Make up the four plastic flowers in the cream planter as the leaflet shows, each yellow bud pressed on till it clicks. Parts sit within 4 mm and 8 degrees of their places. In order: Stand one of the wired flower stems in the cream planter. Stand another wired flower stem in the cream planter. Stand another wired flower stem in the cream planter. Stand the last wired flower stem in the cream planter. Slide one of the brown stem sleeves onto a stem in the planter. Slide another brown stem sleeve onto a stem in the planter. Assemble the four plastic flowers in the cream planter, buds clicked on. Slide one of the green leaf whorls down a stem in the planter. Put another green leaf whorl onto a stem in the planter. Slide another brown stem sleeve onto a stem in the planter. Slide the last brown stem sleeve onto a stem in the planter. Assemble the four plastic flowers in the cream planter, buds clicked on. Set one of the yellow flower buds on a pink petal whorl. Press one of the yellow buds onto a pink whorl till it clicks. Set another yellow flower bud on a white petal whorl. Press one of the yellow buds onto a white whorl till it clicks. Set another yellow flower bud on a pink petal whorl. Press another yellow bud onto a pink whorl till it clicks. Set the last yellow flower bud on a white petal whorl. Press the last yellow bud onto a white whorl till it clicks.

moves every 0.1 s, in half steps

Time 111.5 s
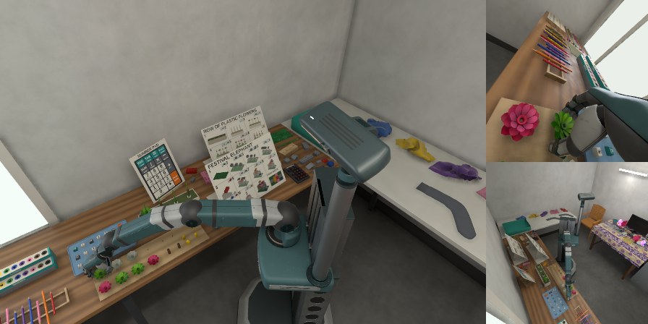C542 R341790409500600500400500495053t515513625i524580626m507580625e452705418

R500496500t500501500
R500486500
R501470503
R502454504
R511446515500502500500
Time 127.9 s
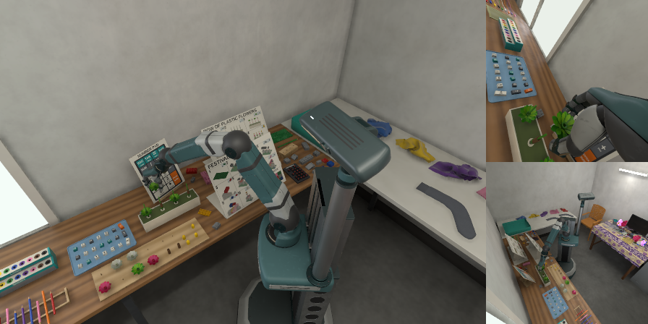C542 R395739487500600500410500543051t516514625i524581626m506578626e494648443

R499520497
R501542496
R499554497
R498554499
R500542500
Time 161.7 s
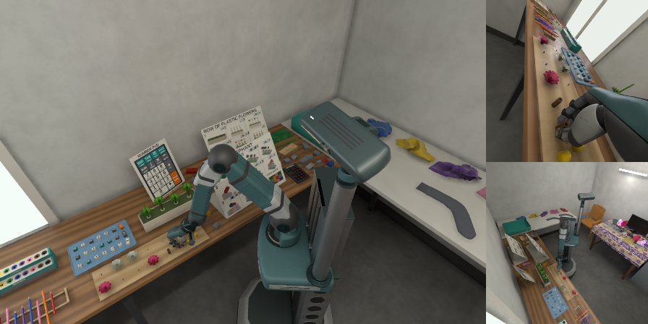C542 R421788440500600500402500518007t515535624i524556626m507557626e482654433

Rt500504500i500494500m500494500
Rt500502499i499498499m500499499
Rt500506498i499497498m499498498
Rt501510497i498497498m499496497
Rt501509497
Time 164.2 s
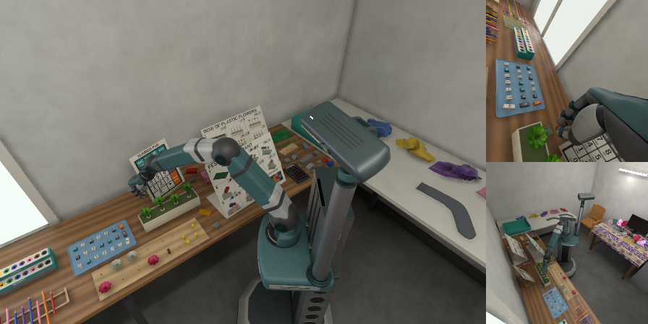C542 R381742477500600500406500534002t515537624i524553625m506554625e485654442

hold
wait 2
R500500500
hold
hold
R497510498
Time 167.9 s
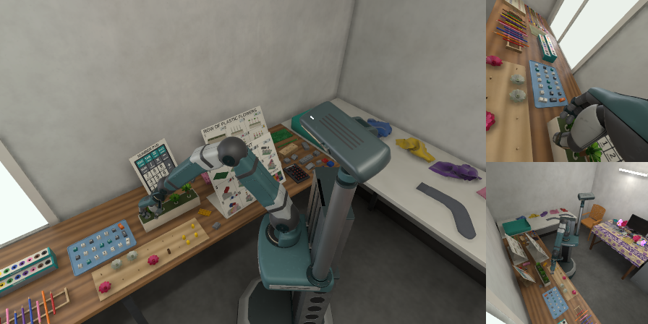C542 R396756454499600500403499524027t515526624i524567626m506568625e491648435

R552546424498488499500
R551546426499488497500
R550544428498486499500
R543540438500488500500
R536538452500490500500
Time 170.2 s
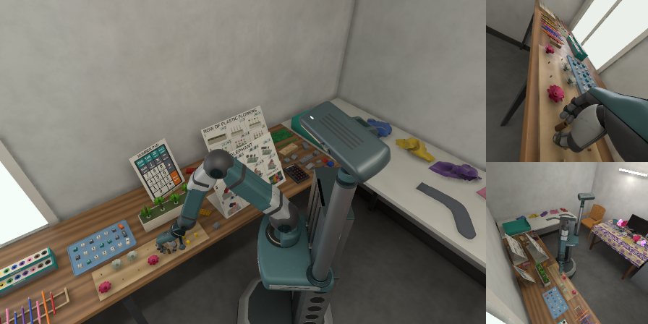C542 R411788433500600500401500511027t515526624i524567626m506568625e479656429

hold
hold
Rt500505500i500494500m500495500
hold
Ri500494500m500495500
Rt500504500i500494500m500495500
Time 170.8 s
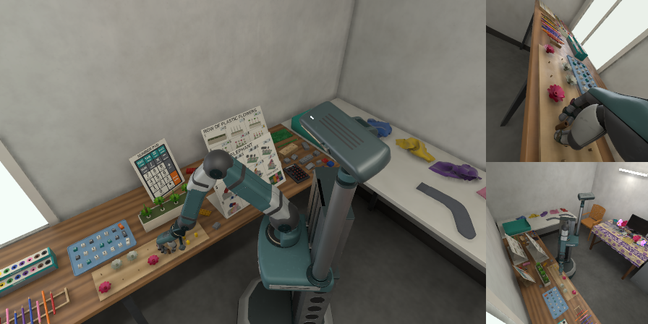C542 R411788433500600500401500511017t515530624i524562626m506563625e479656429

Rt500504500i500494500m500495500
Rt500504500i500493500m500495500
Rt500504500i500493500m500495500
Rt500504500i500494499m500495500
Rt500499500i500499499m500495500
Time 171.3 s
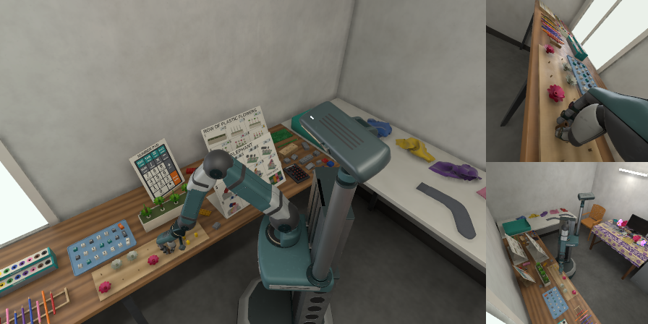C542 R411788433500600500401500511005t515535625i524554626m506556626e479656429

Rt500503499i499496499m500499499
Rt501507498i499495499m500498498
Rt500508497
R500498500t500508498i499494498m500497499
R500490500
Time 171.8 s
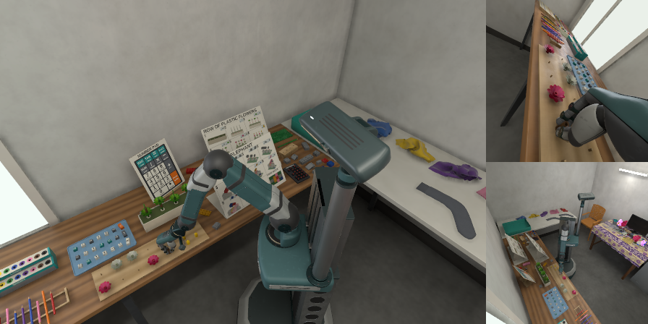C542 R411788433500600500401500511003t515536624i525552626m507556625e479656429

R500480500i498495498
R501464503t501507498i498497499m499496498
R500450510500502500500
R500442534500508500500
R501440559500514500500
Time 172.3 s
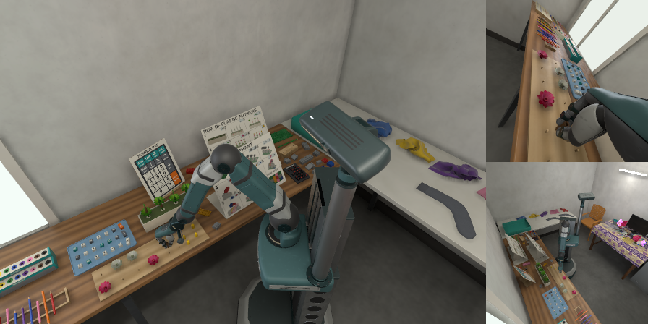C542 R411777437499600500401499514002t514536624i524552626m506555625e487650430

R499442575500516500500
R498444587501518498500
R499446589501518498500
R499446592500518500500
R499446592500518500500t503507498i499495498m500496498
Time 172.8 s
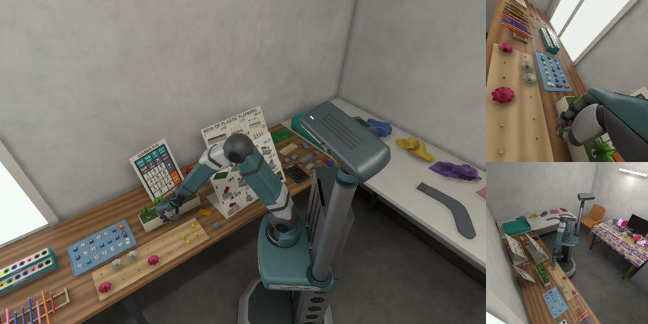C542 R411762459500600500405500530002t514536624i524552626m506555625e497645435

R501444590500518500500
R502444589500518500500t502508498
R502444589500516500500t502507498i499496499
R501446590500516500500
R500448588500514500500t501507498i498495498
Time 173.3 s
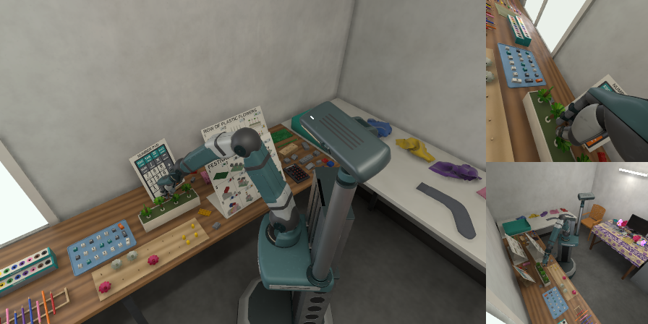C542 R410746482500600499411500546002t515537624i525552626m506555625e502643440

R500460580502512501500t501508498i498494498
R501476569502510501500t501509497m500496498
R501498544500508500500
R501516520i498494498m500495498
R501516506
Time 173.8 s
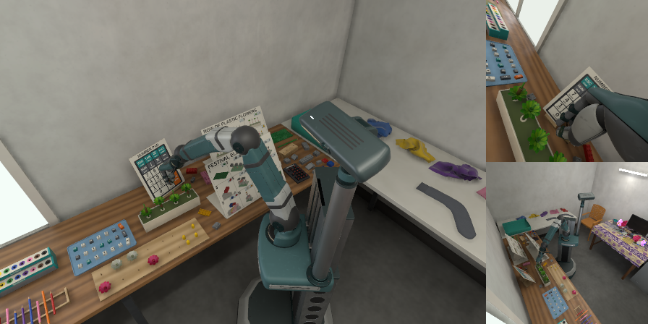C542 R410742497500600500415500553001t515537624i524550626m506555625e501644445

R502510501
R502504501
hold
hold
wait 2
R500510500
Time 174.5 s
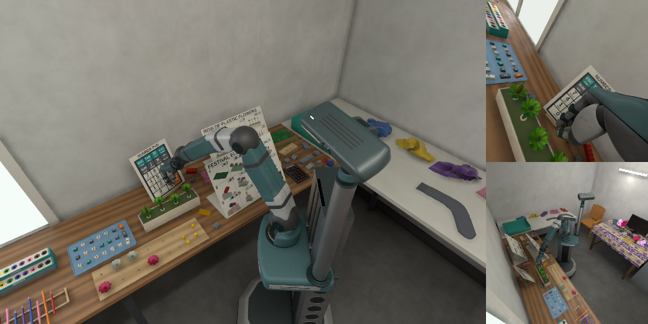C542 R410743497500600500415500553001t515536624i524549625m506555625e501645445

R498520499
R498526499
R500526500
R500524500
R500522500
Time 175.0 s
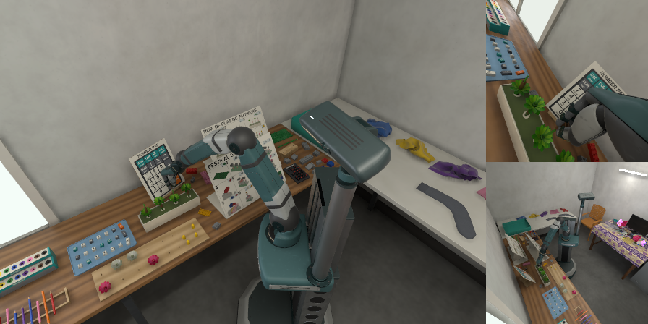C542 R410749497500600500415500553001t515536624i524549625m506555625e498646447

R500522500
R500524500
R500534500
R500542500
R500546500
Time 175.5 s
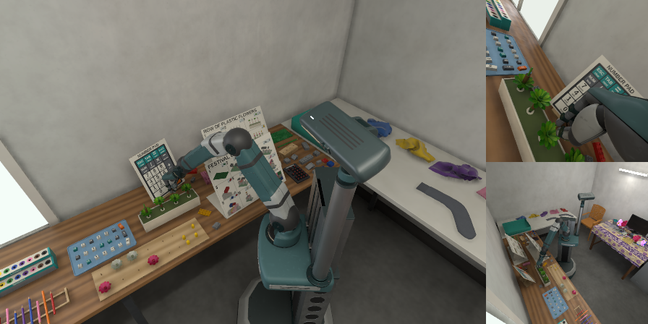C542 R410758497500600500415500553001t515536624i524549625m506555625e494649449

R500544500
R500532500t503510497i499496498
R500516500
hold
hold
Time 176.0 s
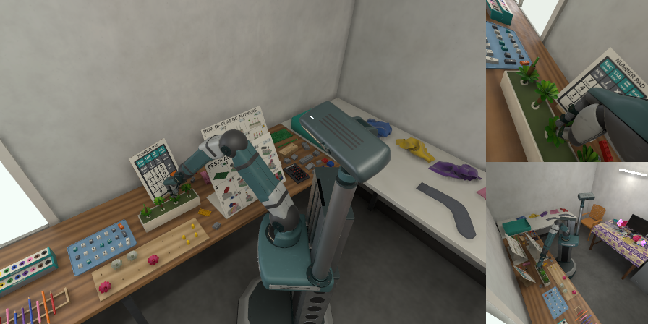C542 R410765497500600500415500553000t515536624i524548625m506555625e491652451

R500500500i499499500m500495498
hold
Rt502507498m500496498
Rt501502499i500499499m500498499
R500496500t500499500i500499500m500501500
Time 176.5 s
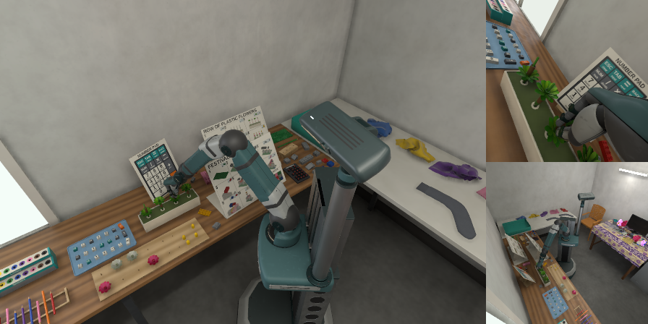C542 R410765497500600500415500553001t515536624i524549625m506555625e491652451

R500484500t500497500i500502501m500503500
R500472500t500496500i500506501m500505500
R500456500t500484499i500526500m500517499
R501442496500498500500t500475500i499541497m499526499
R495440475500494500500t501482500i497540494m499531497
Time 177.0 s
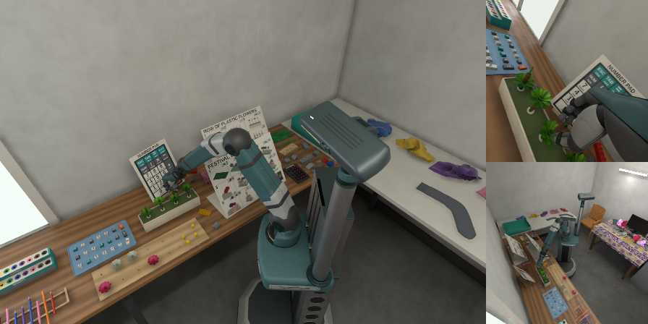C542 R410756497500600500415500553035t515521624i524570626m506572625e496648448

R491446450500490500500i499516498m500513499
R485472424500486500500i501498502m501501501
R482496407500482500500t500499500m501494502
R478516402500480500500i501494502
R478526402498480499500
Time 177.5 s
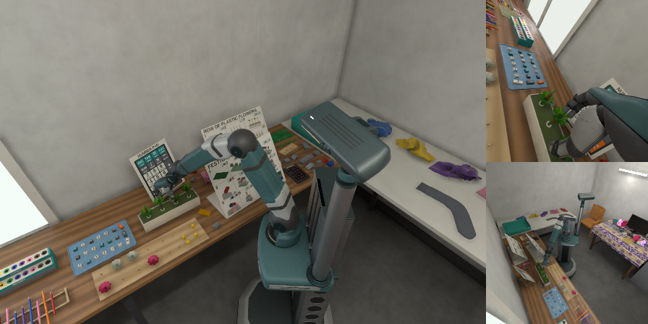C542 R406750476500600501408499540057t515511624i524583625m506583625e499644440

R478534402498480499500i500499500
R480538403500482500500
R480538403499482502500
R480536403500480500500
R481536401500480500500
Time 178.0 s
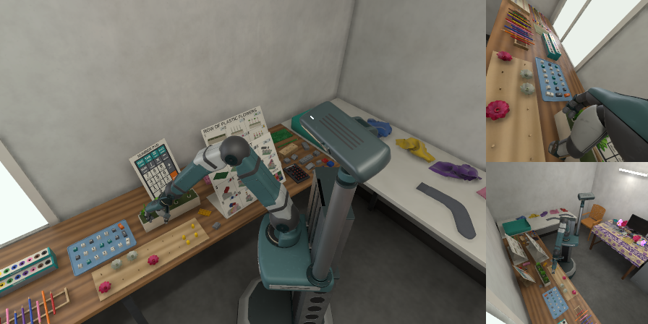C542 R401759454500600500403500524056t515511624i524582625m506582625e492647433

R482538403500482500500
R483540405500482500500
R482540410500482500500
R486540422499486502500
R491540440499490502500
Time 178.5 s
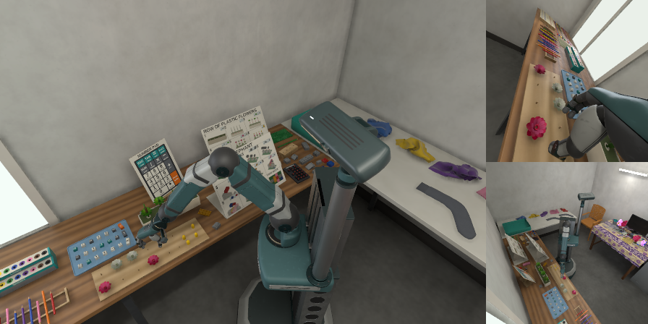C542 R396771427500600500400500505056t515511624i524582625m506582625e483652426

R495536465500494500500
R499528484
R499518494
R501510498500500500500
hold
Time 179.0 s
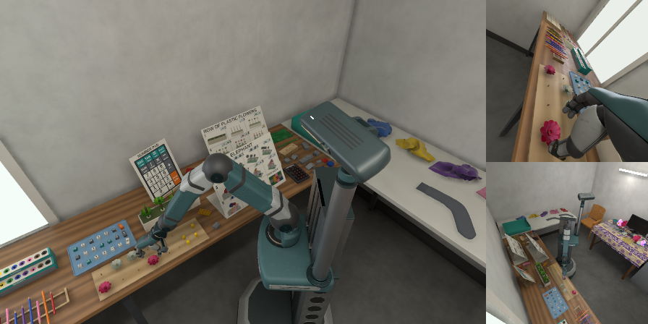C542 R395778423500600500400500502056t515511624i524582625m506582625e479656424

R500500500
hold
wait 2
R501508498
R501518498
R501530498
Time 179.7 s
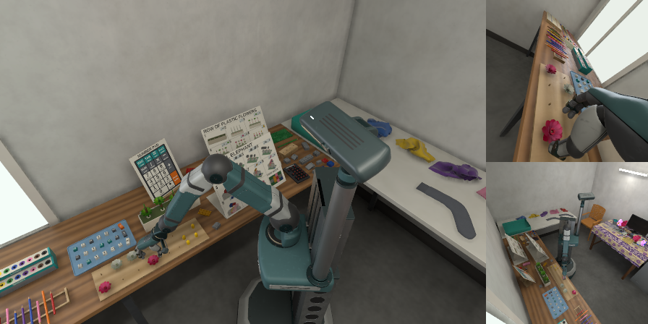C542 R396780422500600500400500502056t515511624i524582625m506582625e478657424

R500538500
R500538500
R500534500
R500524500
R500514500
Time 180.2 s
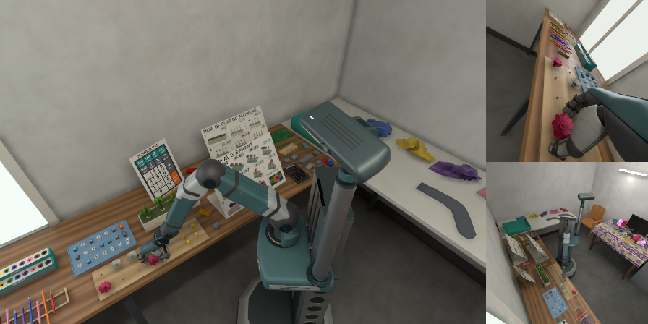C542 R396789422500600500400500502056t515511624i524582625m506582625e472662424

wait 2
R500500500
hold
Rt500505500i500495500m500495500
hold
Rt500501500i500499500m500499500
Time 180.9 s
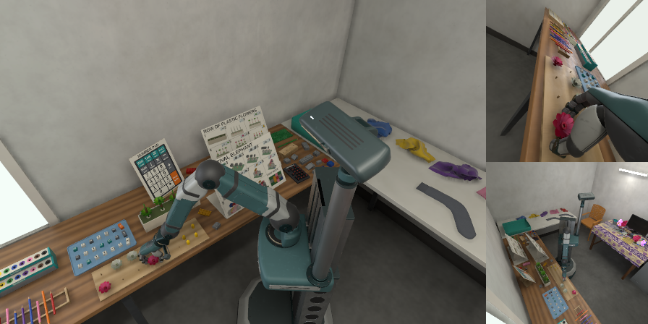C542 R395790422500600500400500502050t515514624i524579625m506579626e472663424

Rt500501500i500499500m500499500
Rt500502500i500499500m500499500
Rt500501500
R500498500
R500492500t500501500i500499500
R500480500
R501464503
R498452506
